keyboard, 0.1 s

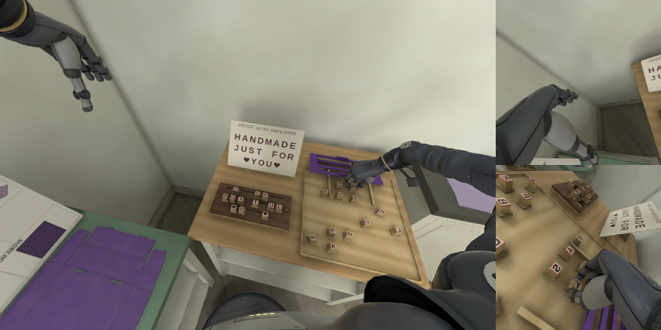R 418 636 419, 0 100 0, -99 0 12, 6, tips 15 32 125, 15 63 126, 6 43 74, -10 40 66, -21 39 59. L -300 191 357, 0 100 0, 21 0 -98, 96, tips 15 12 123, 21 -106 124, 4 -106 125, -13 -107 122, -28 -104 102. Base. Camera 666, 0 77 64, 100 0 0

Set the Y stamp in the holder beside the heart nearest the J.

R> a1 r5 x6 thumb 0 3 -2 index 1 -4 -2 middle 0 0 -2 ring 0 0 -2 little 0 1 -1
